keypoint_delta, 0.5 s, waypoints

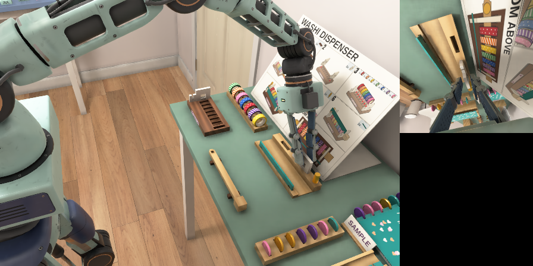R 271 609 588, 16 87 -46, 94 1 34, 24. Base. Camera 672, 0 67 74, 100 0 0

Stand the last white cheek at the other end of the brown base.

R500509500501501501501501501 B500500500
